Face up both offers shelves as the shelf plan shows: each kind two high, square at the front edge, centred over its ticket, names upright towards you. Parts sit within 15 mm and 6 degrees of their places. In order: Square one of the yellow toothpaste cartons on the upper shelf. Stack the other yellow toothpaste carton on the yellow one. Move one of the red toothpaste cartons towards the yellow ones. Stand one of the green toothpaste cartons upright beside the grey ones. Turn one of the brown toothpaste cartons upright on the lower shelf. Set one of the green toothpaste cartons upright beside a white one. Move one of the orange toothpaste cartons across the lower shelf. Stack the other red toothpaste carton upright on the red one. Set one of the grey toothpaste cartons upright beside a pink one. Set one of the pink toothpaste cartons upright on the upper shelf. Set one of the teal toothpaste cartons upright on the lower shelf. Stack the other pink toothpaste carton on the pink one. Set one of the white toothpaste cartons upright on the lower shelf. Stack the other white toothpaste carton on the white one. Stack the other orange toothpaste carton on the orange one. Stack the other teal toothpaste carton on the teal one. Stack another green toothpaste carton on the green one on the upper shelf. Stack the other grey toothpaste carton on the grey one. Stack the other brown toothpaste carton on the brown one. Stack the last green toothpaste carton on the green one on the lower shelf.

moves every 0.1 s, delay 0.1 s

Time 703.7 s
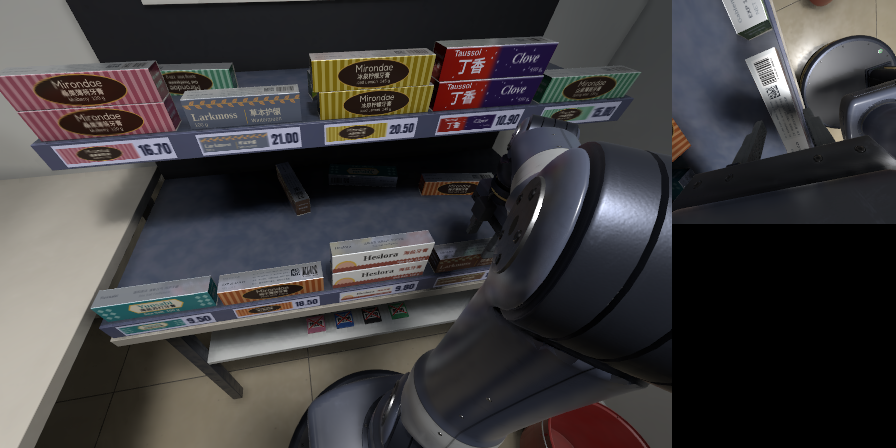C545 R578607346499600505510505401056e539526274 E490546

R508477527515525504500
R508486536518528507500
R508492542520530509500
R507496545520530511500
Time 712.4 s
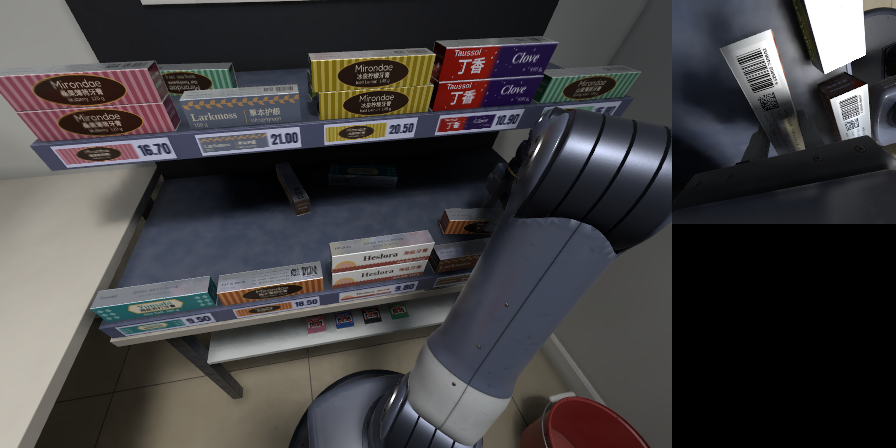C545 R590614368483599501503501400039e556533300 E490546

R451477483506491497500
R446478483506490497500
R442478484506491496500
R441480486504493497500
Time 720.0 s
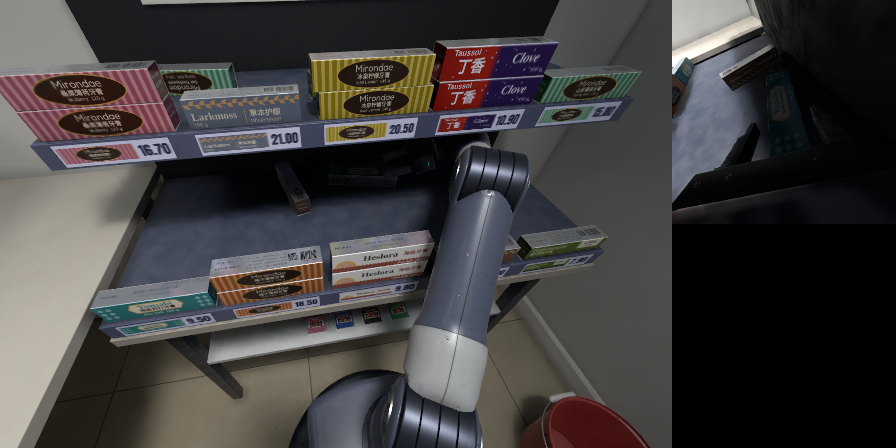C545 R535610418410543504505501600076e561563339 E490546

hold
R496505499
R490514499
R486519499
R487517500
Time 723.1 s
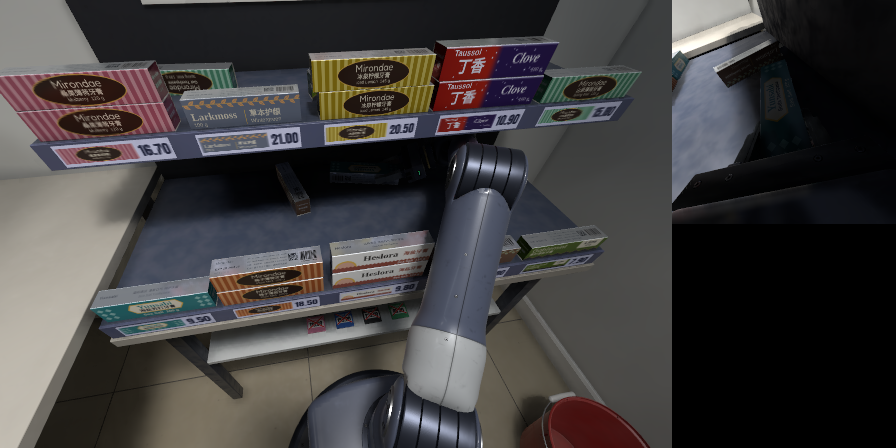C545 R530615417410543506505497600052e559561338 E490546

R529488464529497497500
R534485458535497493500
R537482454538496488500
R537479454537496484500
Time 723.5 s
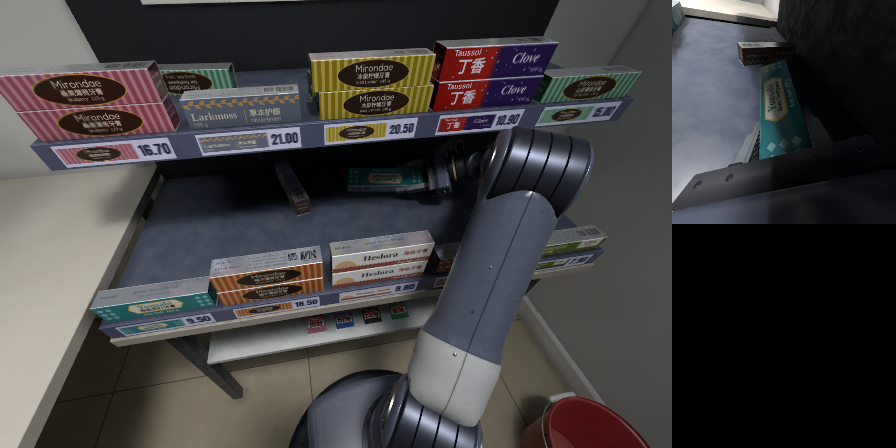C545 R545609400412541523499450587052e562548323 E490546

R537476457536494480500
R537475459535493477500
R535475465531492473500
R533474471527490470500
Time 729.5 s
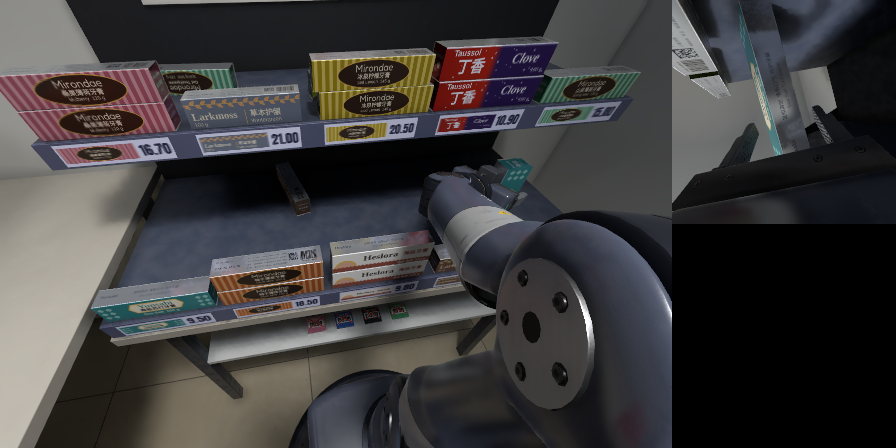C545 R590588369577532555442500582078e536526264 E490546

R501499500507519488495
R501498500506520486500
R500498500505520486493
R500499499504517488500
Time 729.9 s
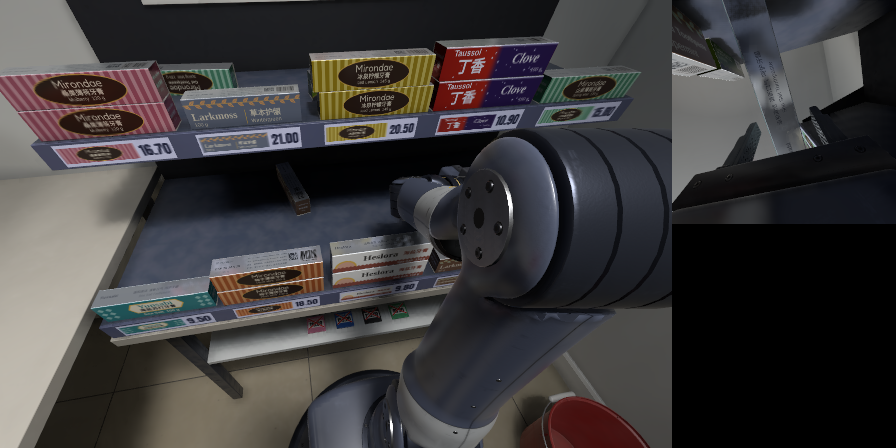C545 R590587369594511532467500594069e536527282 E490546

R500499499502512491460
R501499499501507495460
R501500500500503499460
R501500499500500500460
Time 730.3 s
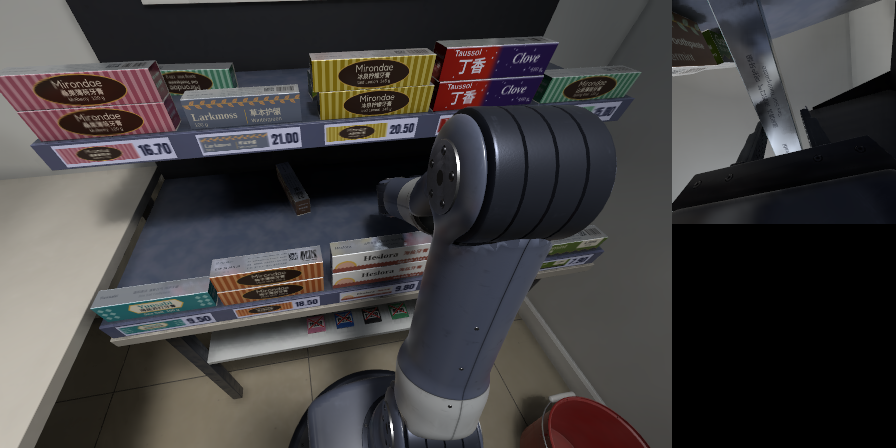C545 R590587368598500518482500598048e535530296 E490546

R500500499500500500461
hold
hold
hold
R497488499497499500500
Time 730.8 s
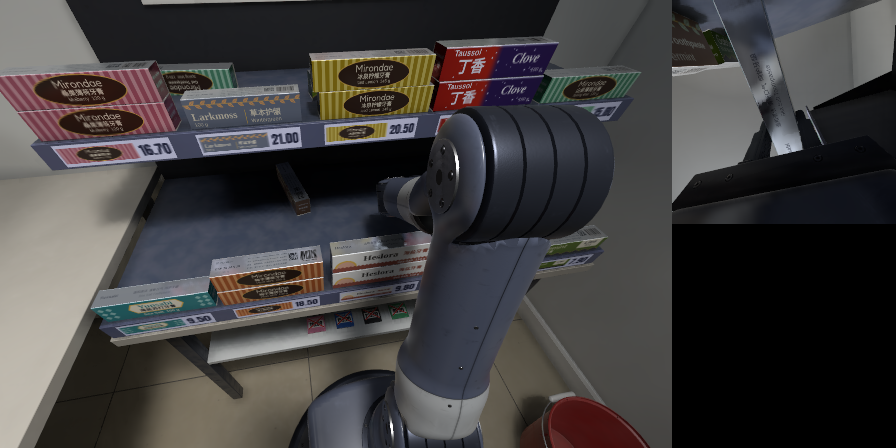C545 R590587368598500517483500598035e535530297 E490546

R492476498493498501500
R481469494484497502500
R471470490474496502500
R465476485467495504500
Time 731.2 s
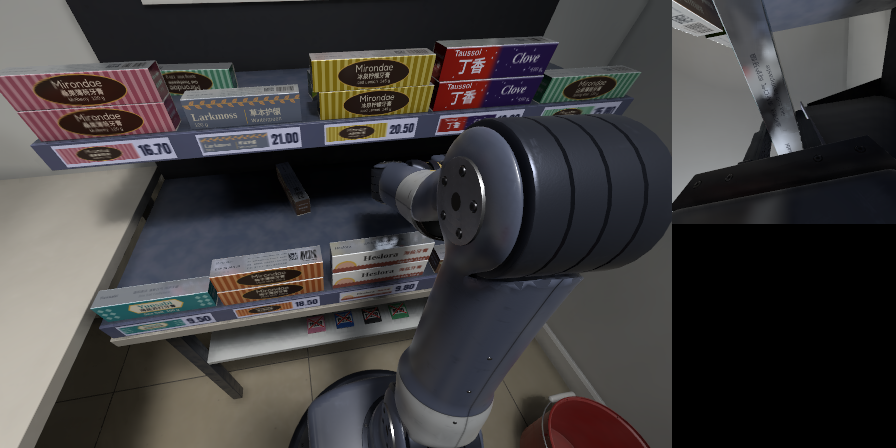C545 R584577367598506520479518596035e535528287 E490546

R460483482463494506500
R454492480462492509500
R449499479462490512500
R442506479466489516500
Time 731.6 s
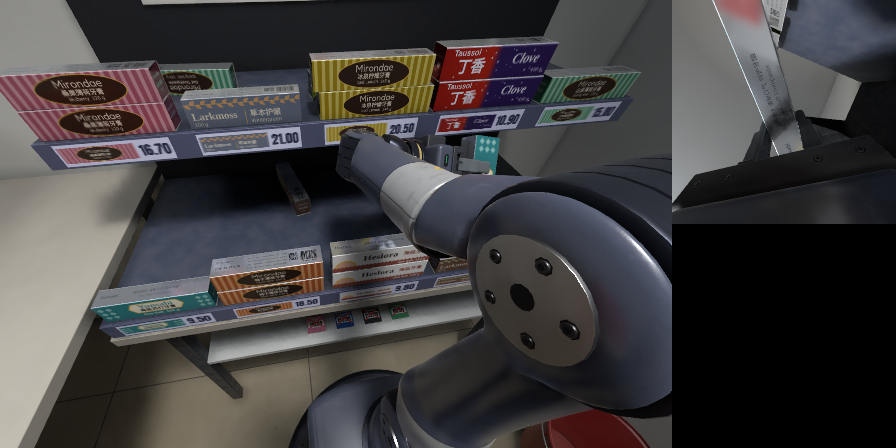C545 R565571359593528522465562570035e536526272 E490546

R437511480472489518500
R433514482477489520500
R431515484481490521500
R431515485483490521500
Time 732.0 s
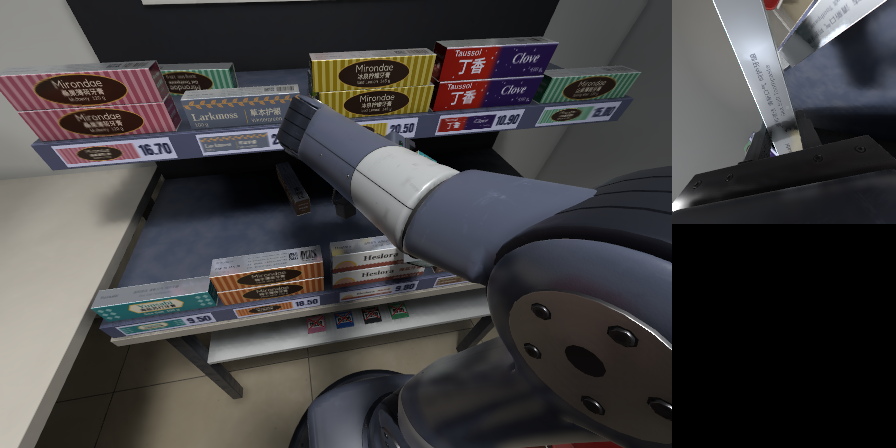C545 R538576350578560520437570534035e537526269 E490546

R431514484484489521500
R431511483485489522500
R430509483485489522500
R433507484486488521500
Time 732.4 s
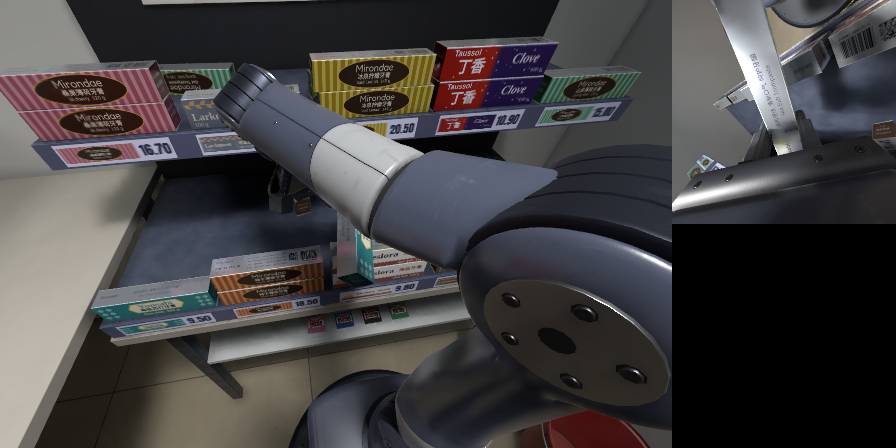C545 R507581343552584514415551507035e534526272 E490546

R439505485488488519500
R450504488490490516500
R461503491492493513500
R479501495496497508500
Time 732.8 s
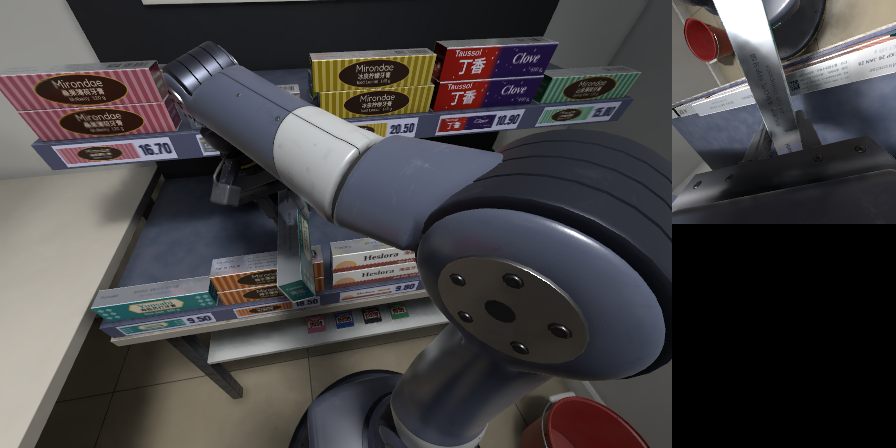C545 R483583337527596505405528485035e530526276 E490546

hold
R500500500
hold
hold
hold
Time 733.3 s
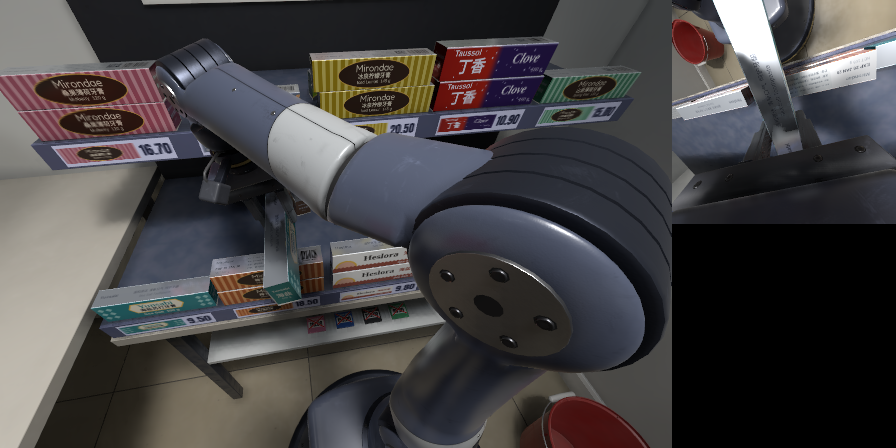C545 R480583336523597504404523483035e529526277 E490546

R502500500
hold
hold
R501499500
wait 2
R501498500
R501496500e499496501
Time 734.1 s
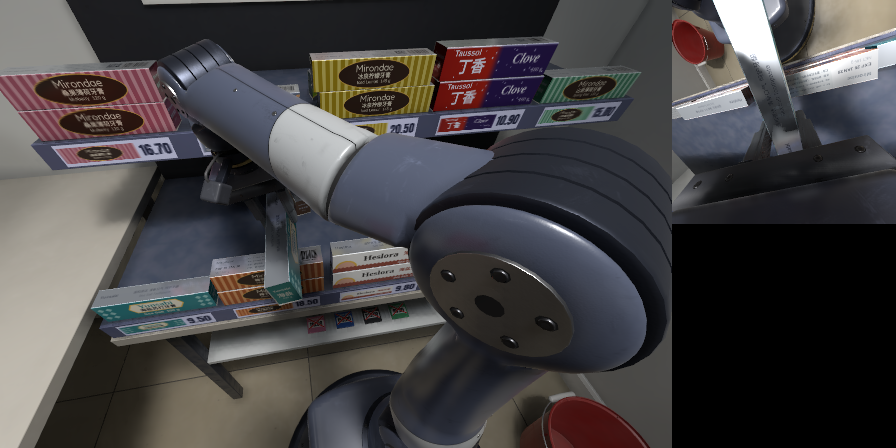C545 R480583336523597504404523483035e529526277 E490546

R501492500e499492501
R501489500e499488500
R501486500e500486500
R501482499e500483500
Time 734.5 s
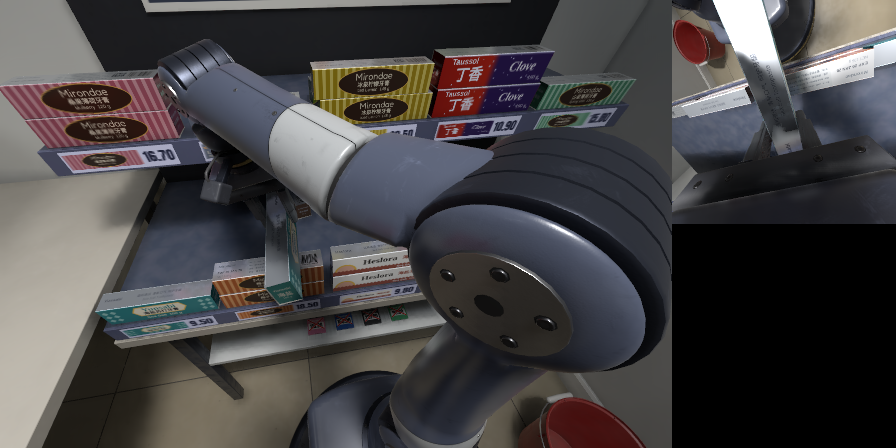C545 R480583336523597504404523483035e529527277 E490546

R500478499e499481500
R500475500e499480501
R501475500e499480501
R501477500e500480500
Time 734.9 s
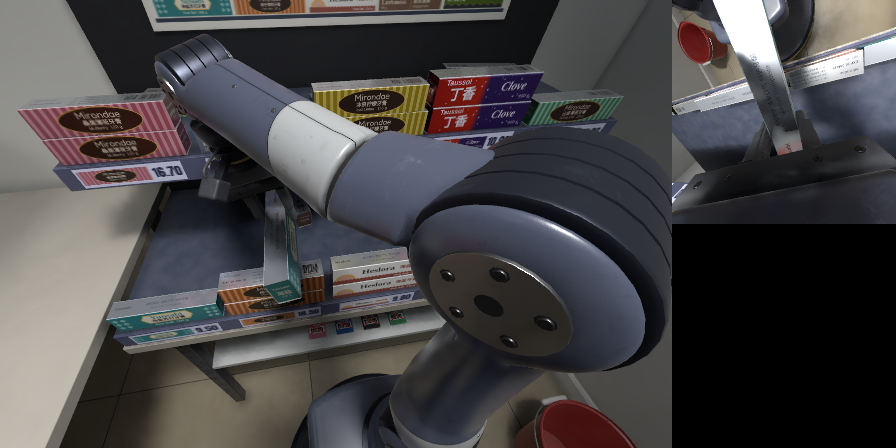C545 R480582336523597504404523483035e529527277 E490546

R501479500e500480500
R501480500e500480500
R501480499e500480500
R501479499e500480500
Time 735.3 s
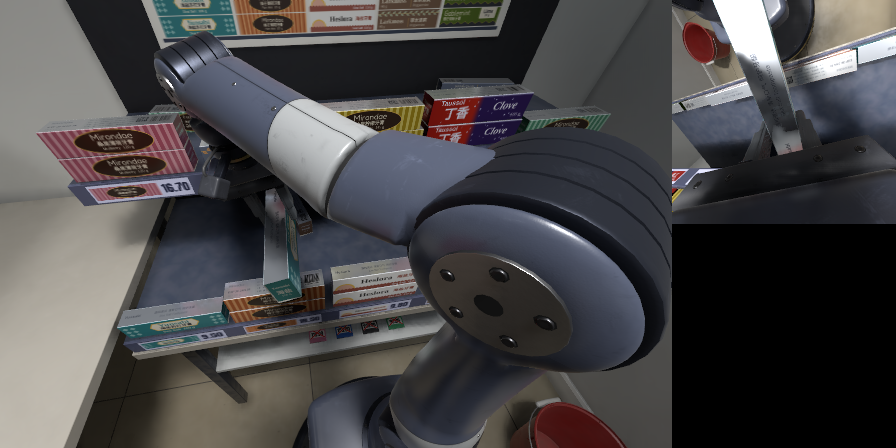C545 R480582336523597504404523483035e529526277 E490546

R501480500e500480500
R501479500e499480501
R501479500e499480501
R501480500e500480500
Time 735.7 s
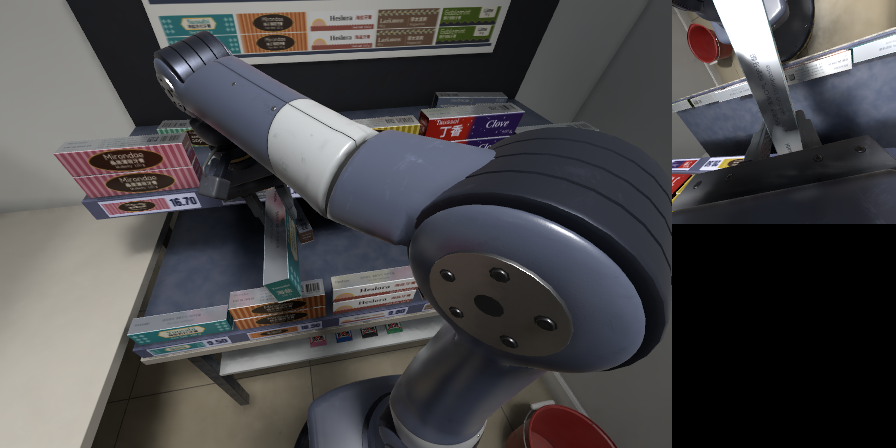C545 R480581336523597504404523483035e529527277 E490546

R501479500e500480500
R501479499e500480500
R501480499e500480500
R501481500e499480501
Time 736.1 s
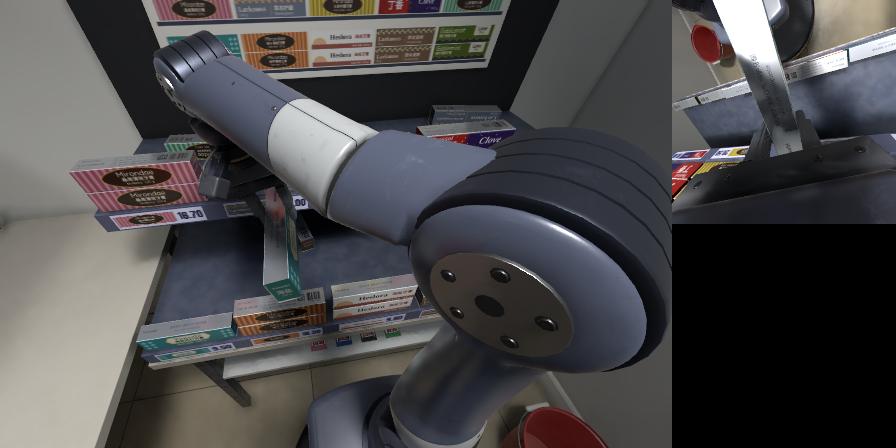C545 R480582336523597504404523483035e529527277 E490546

R501480500e499480501
R501480500e499480501
R501478500e500480500
R501479500e500480500
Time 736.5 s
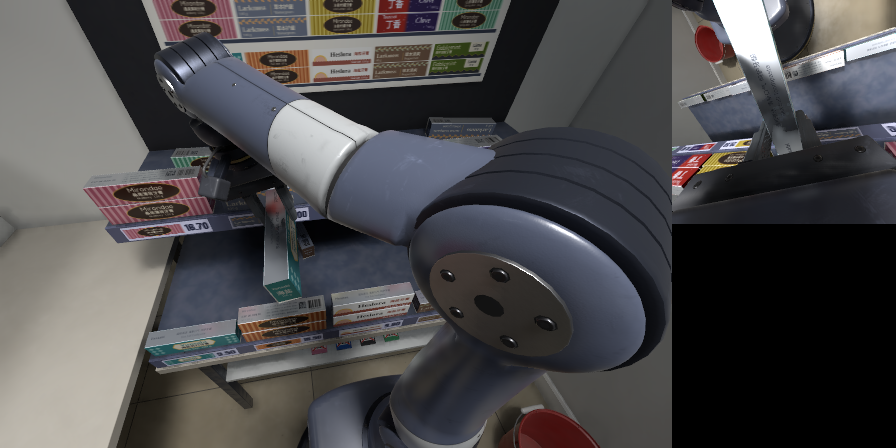C545 R480582336523597504404523483035e529527277 E490546

R501479500e500479500
R501479500e499479500
R501478499e499480500
R501480499e500480500
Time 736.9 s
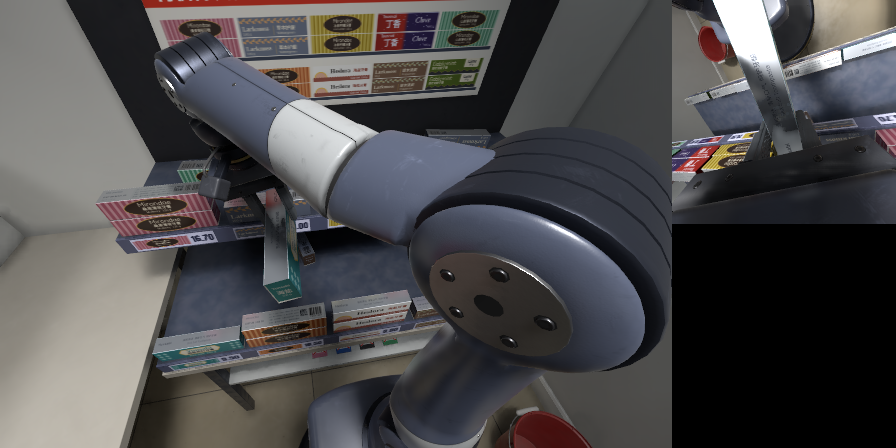C545 R480582336523597504404523483035e529527277 E490546

R501479500e500479500
R501479500e499479501
R501478500e499479501
R501479500e500479500
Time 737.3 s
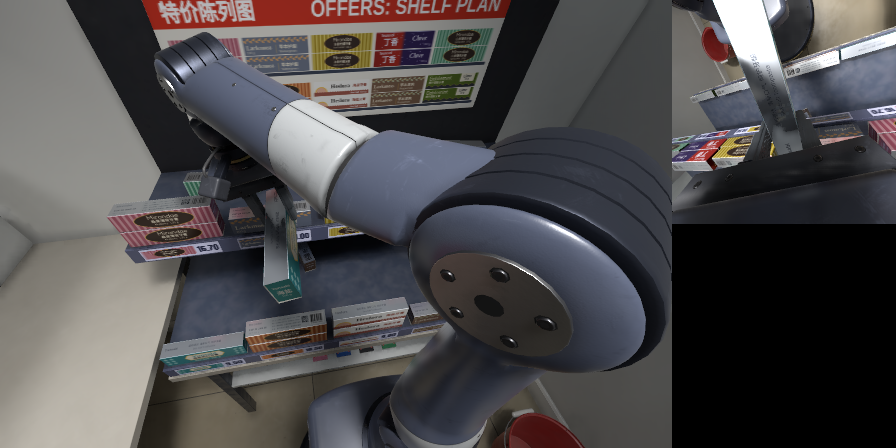C545 R480582336523597504404523483035e529528277 E490546

R501478500e500479500
R501479499e500480500
R501479499e500480500
R501479500e500480500
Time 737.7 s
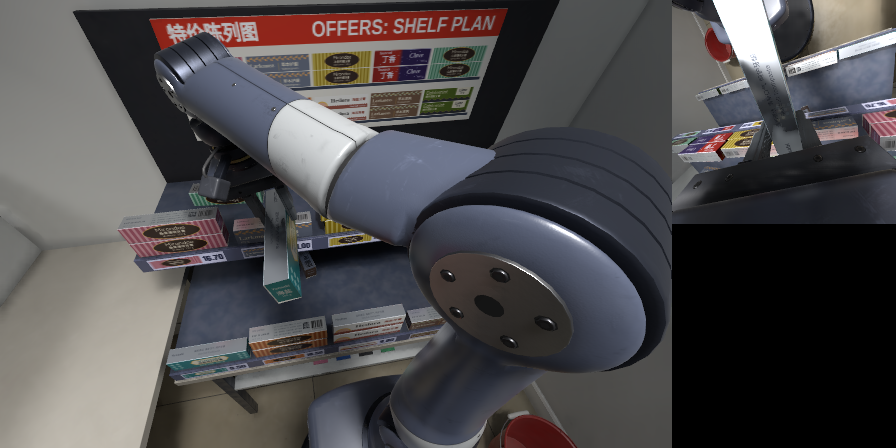C545 R480582336523597504404523483035e529526277 E490546

R501479500e499479501
R501482500e499479501
R501485500e500479500
R501488500e500485500
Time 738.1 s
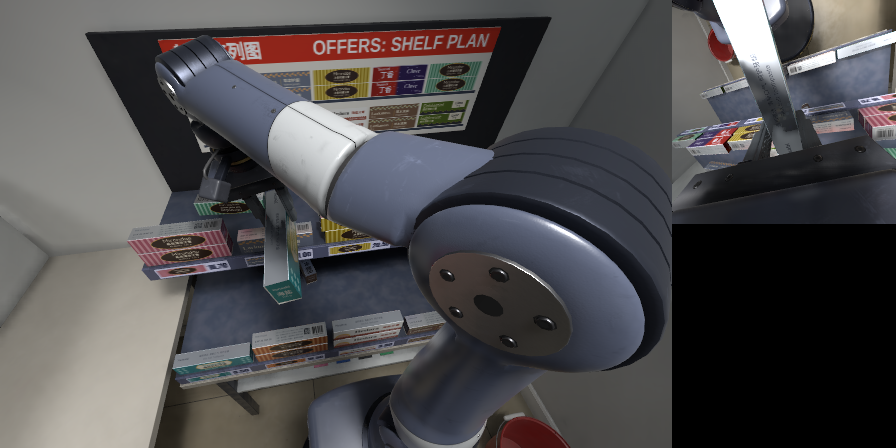C545 R480582336523597504404523483035e529526277 E490546

R501492500e500492500
hold
hold
hold
hold
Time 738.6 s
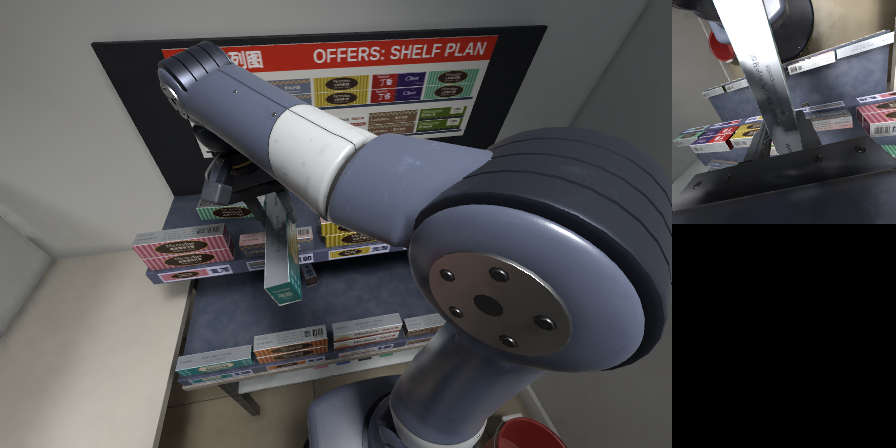C545 R480584336523597504404523483035e529526277 E490546

R501498499 B500498500
B499489500
B497475500
B496460500
B495450500
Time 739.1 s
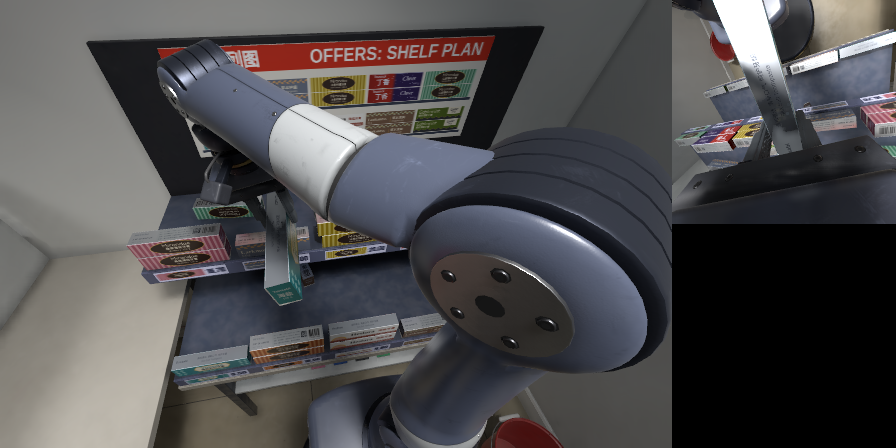C545 R480583336523597504404523483035e530526277 E490546

B495446500
R501499500 B495449500
B495455500
B496465500
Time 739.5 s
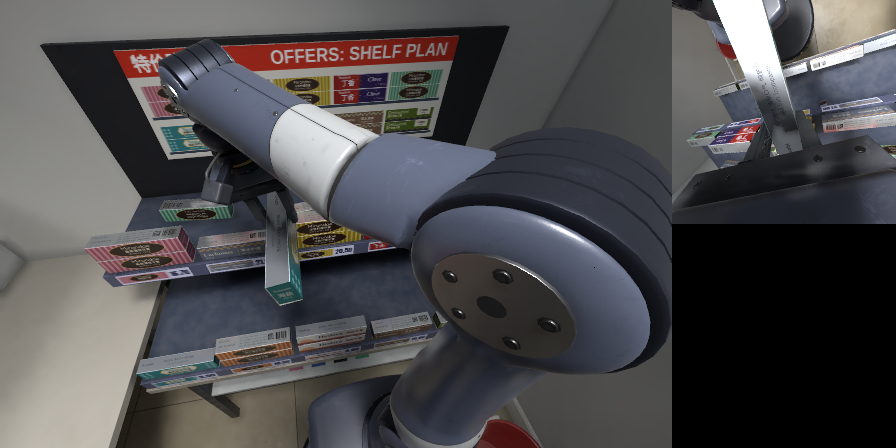C545 R480583336522597504404523483035e529526277 E490546

B498481500
hold
hold
hold
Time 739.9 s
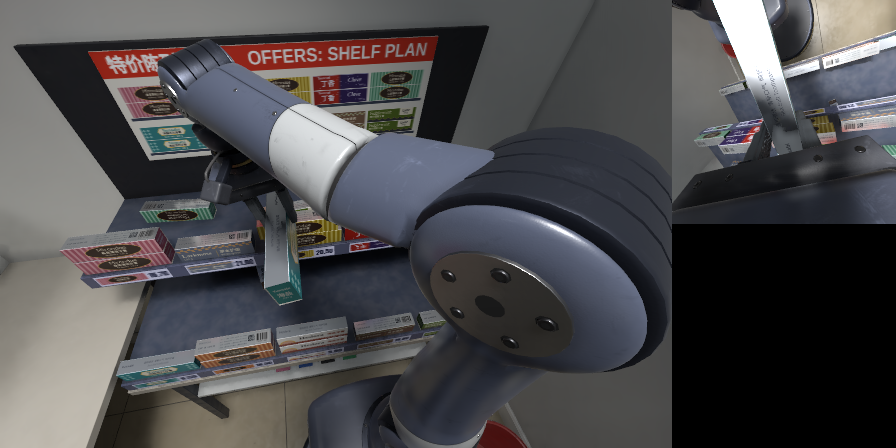C545 R480583336522597504404523483035e528526277 E490546

hold
hold
hold
hold
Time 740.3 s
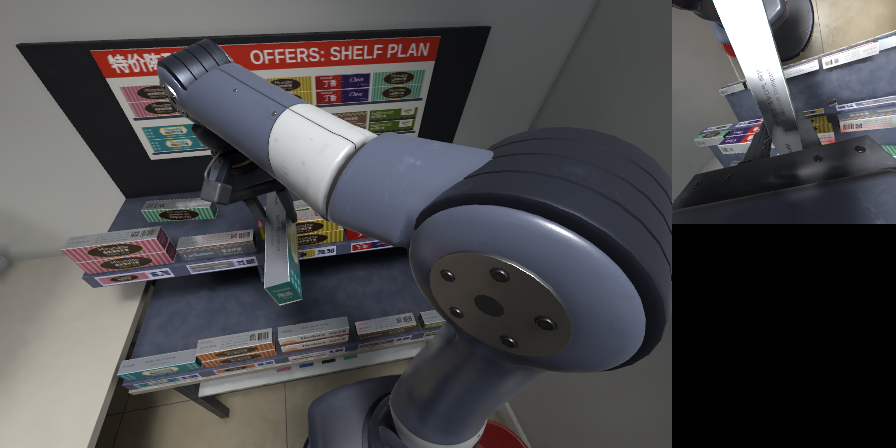C545 R480583336523597504404523483035e529526277 E490546

R490508497499496501500
R478519495498491501500
R466529493496486501500
R457536491495483502500
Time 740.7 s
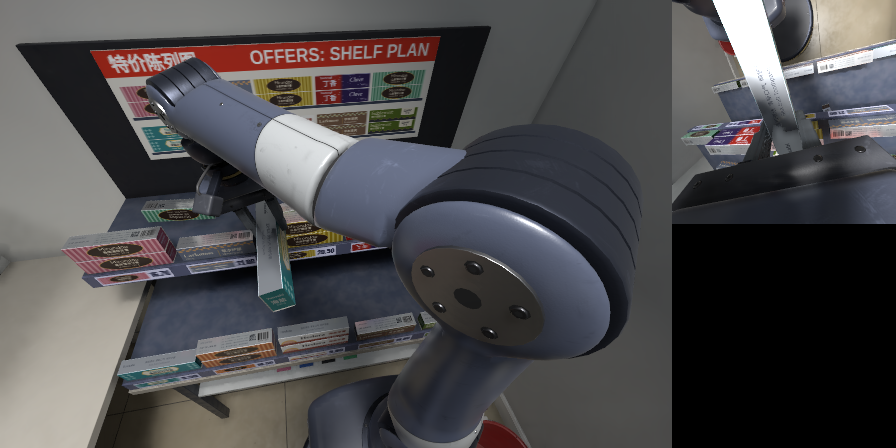C545 R475587335522598504405522477035e527527278 E490546

R453540489495481503500
R452541489496480503500
R450543489496479503500
R450542489496480504500
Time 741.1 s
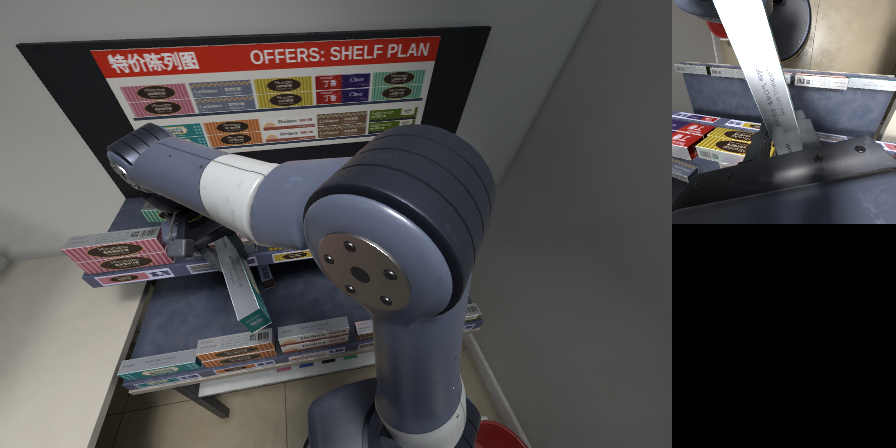C545 R452607330518598503417517447035e514530284 E490546

R450542489496479504500
R450541489496479503500
R451542489496480503500
R450543489497480504500
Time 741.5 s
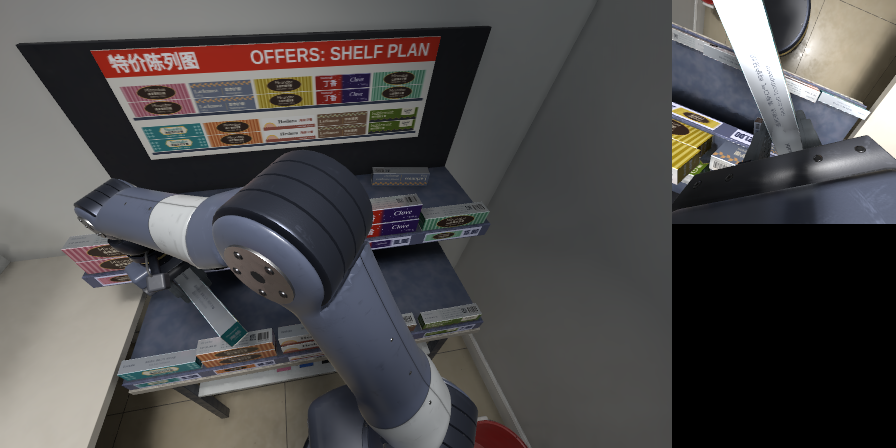C545 R430626325513599502437510423035e497537290 E490546

R451542490498479504500
R451542489498479503500
R450543489497479503500
R451543490498480504500
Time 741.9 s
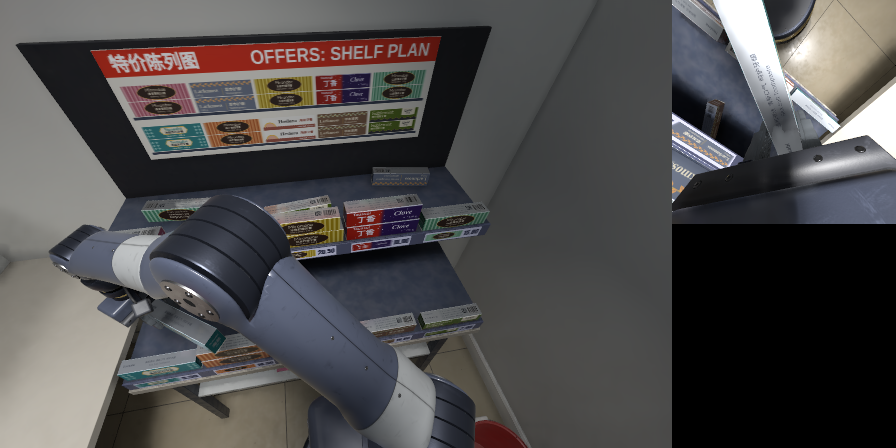C545 R409645320509600501463504407035e478551292 E490546

R451544491498480504500
R453544490498479503500
R457543491499481503500
R463539493500483504500
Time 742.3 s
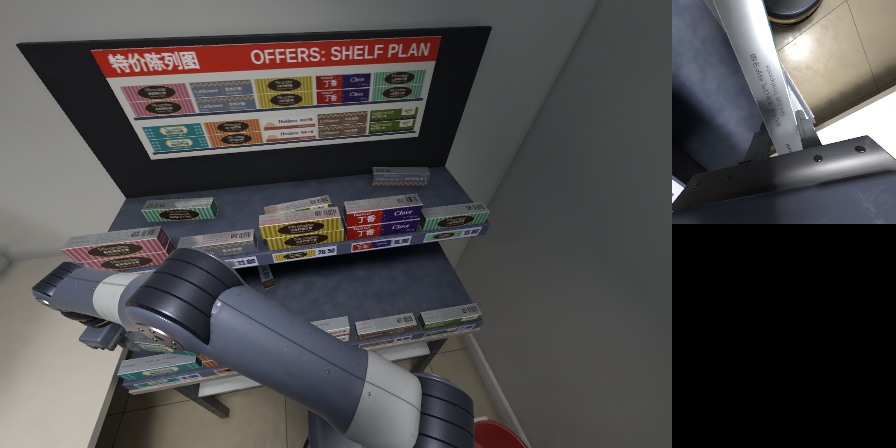C545 R388665315505600500493500400035e462571293 E490546

R472532494500486503500
R481525496499490502500
R490513498
R497503500500499501500
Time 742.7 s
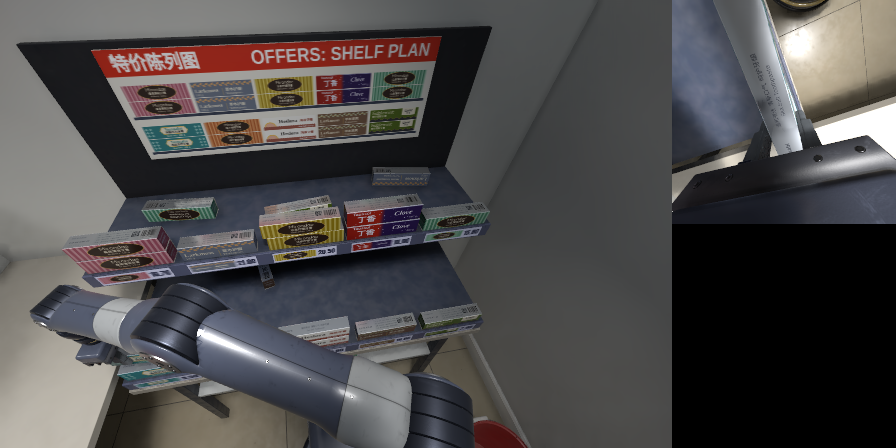C545 R376678313502600499511499401035e453590293 E490546

hold
hold
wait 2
R502498499
hold
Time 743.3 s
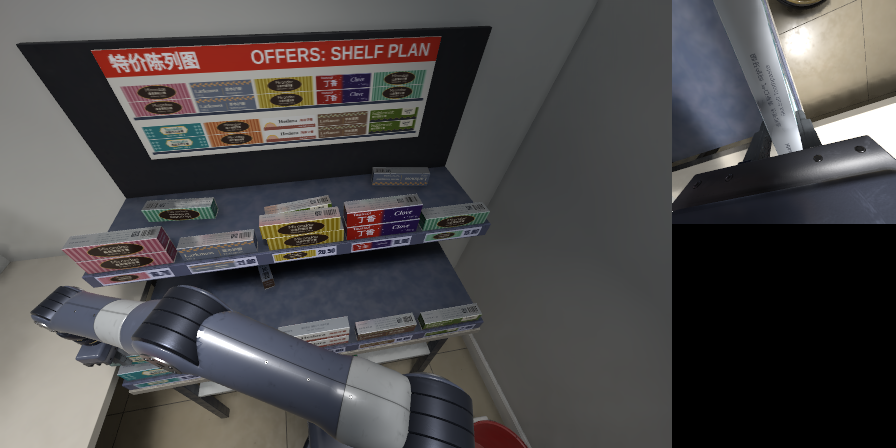C545 R376678313501600500511499401035e453591293 E490546

hold
hold
R496510499500497500500
R492520498500495501500
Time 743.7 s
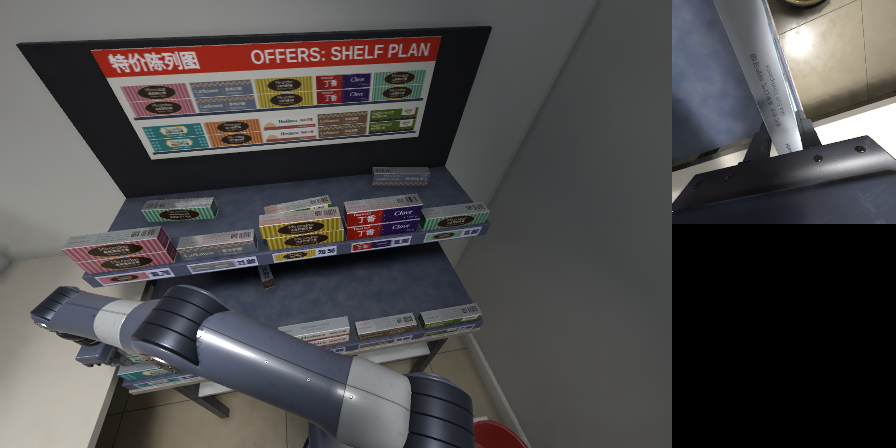C545 R376678313501600500511499401035e453591293 E490546

R493523498500496501500
R497516499
R500510499500499500500
R501505499500499500518
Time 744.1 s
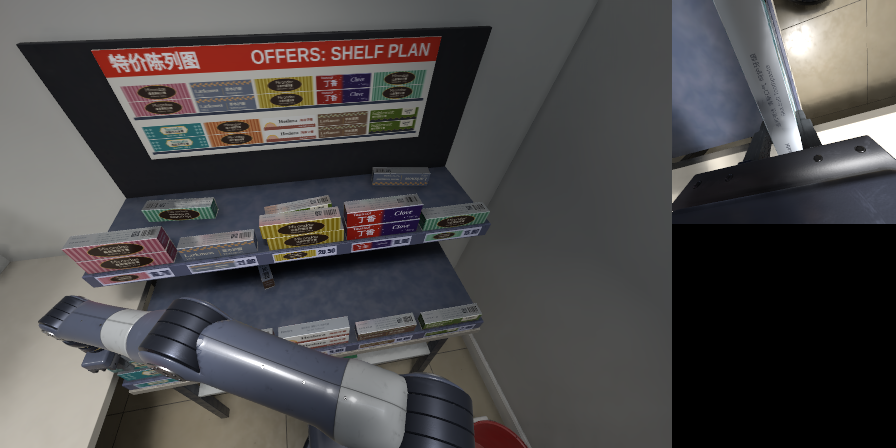C545 R373687312500600499517499401035e451600293 E490546

hold
R502499500
hold
hold
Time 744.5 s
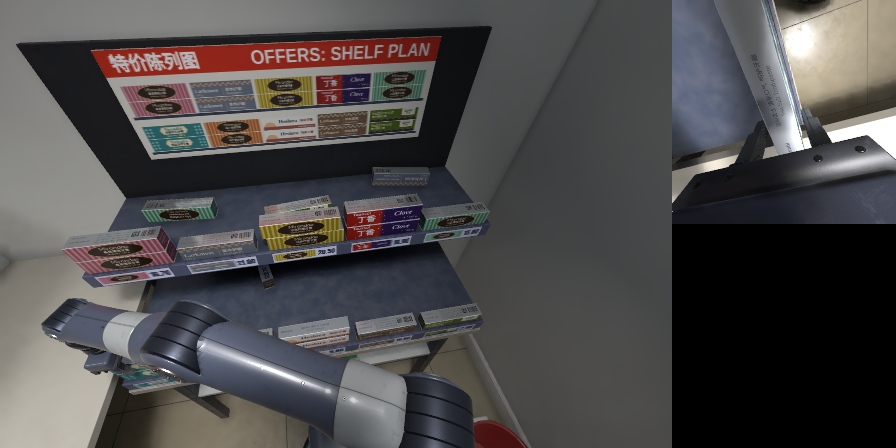C545 R373688312500600499518499402053e450601293 E490546

hold
R502487500500502501500
R503474500500504501500
R507466502500509503500
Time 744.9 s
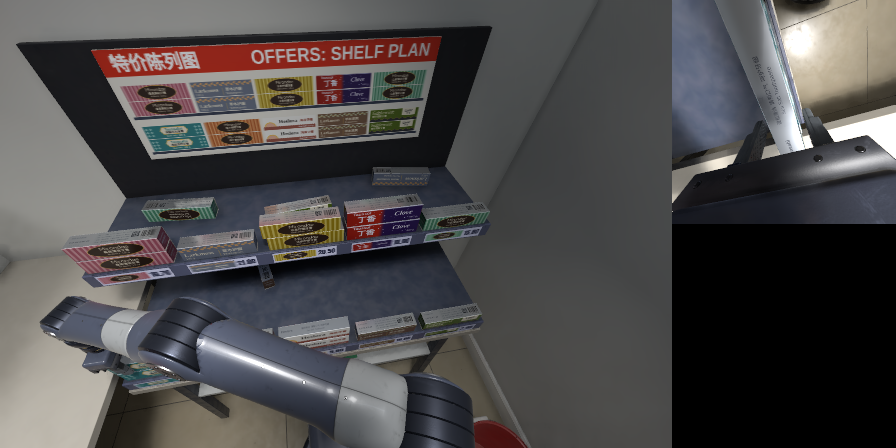C545 R373685313499600499516500401053e451599293 E490546

R513464504499517506500
R520458509497529508500
R525455514495538509512
R529454519494543510500
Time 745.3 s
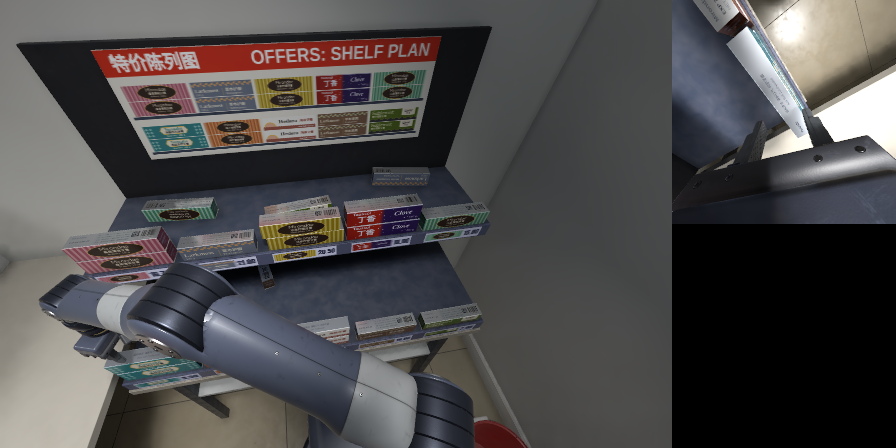C545 R379669316490599498483497402055e458579294 E490546

R532456520492545510500
R534458521490545509500
R535458523489544509500
R535459524487543509500
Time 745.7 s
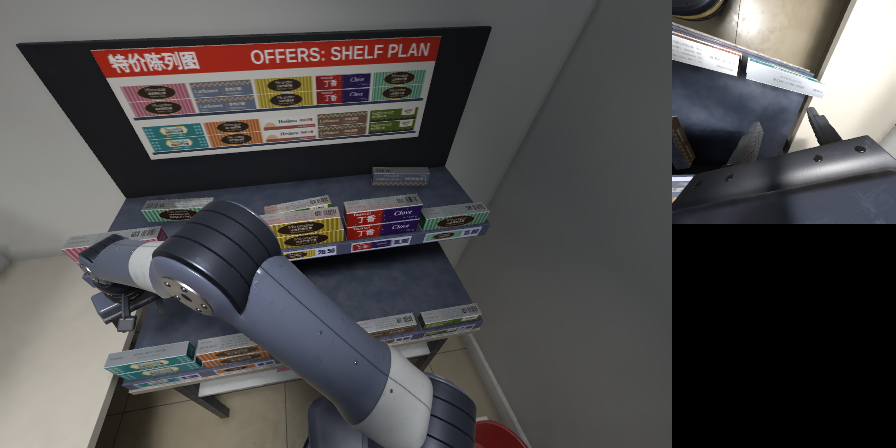C545 R393650325473596498426479436065e475556296 E490546

R535459527485543510500
R534460530483542510500
R532461534481541509500
R528464539480540509500
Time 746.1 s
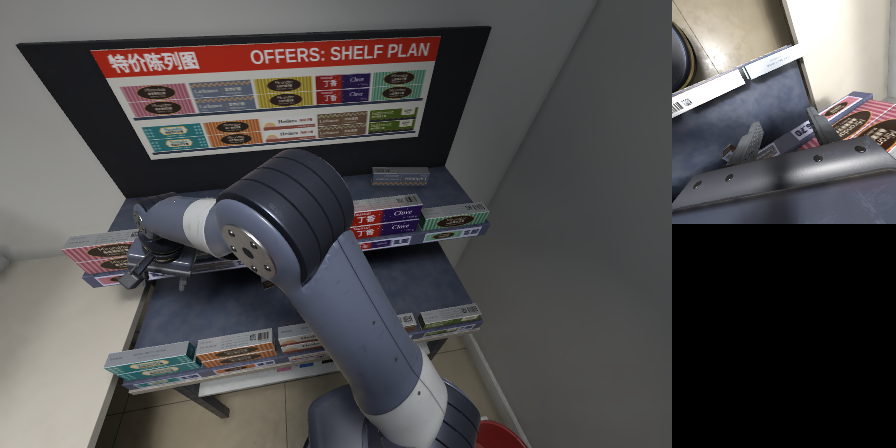C545 R408632338458591498409458500065e493542297 E490546

R522468545479540509500
R513473551477539508500
R504477557475537507500
R496483561476534506500
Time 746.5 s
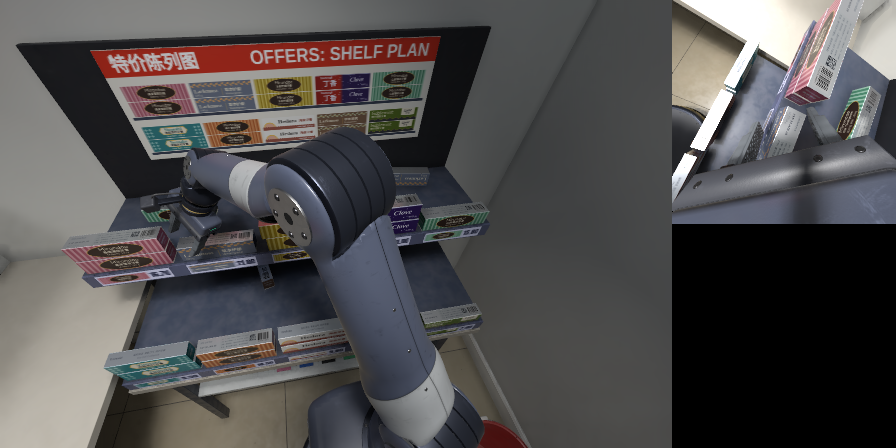C545 R415619358446584497435460564065e502539303 E490546

R491488562477531505500
R487494557479527505500
R486497552482523504500
R487499542485518503500
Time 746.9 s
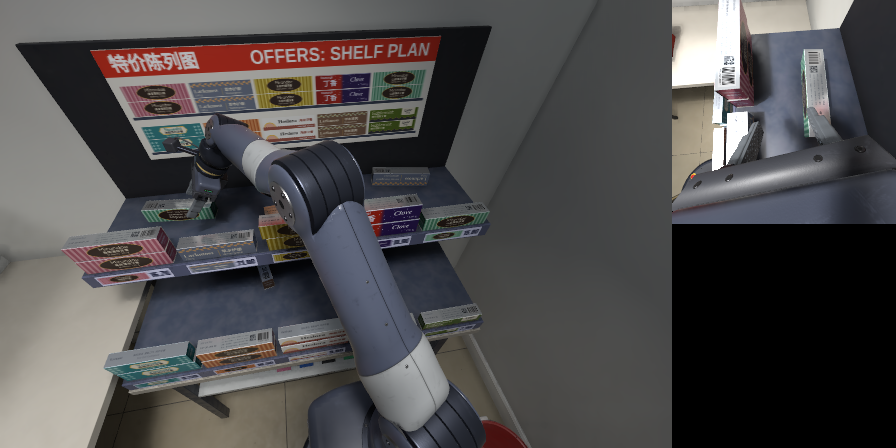C545 R410614384438579495473485595065e498551319 E490546

R488501533489514502500
R490506520493509501500
R492510510497505501500
R495506503499502501500
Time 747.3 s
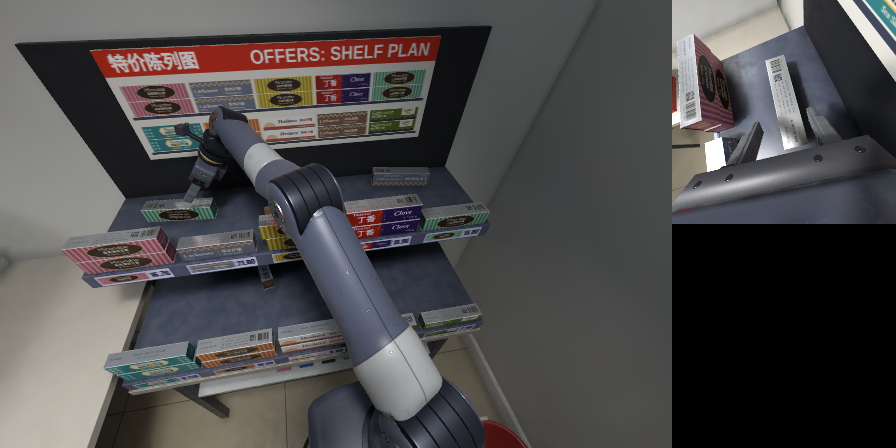C545 R404617397436577494491500600065e492567331 E490546

hold
R501499500
hold
hold
